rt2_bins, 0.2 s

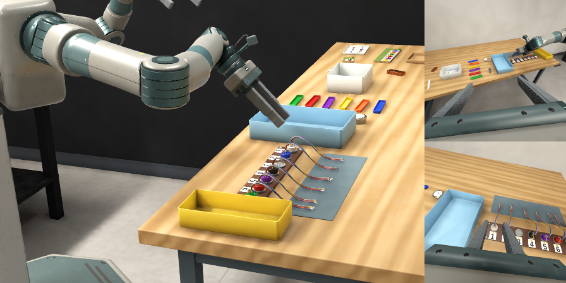R 532 -564 898, 45 -53 -72, -76 -64 0, 40. L 564 -4 1121, 27 -80 -54, -92 -38 11, 128. Camera -455 -1968 1492, 45 82 -35, 86 -50 -5

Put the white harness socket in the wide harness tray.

0 134 122 113 128 128 122 174 128 128 128 128 128 128 0
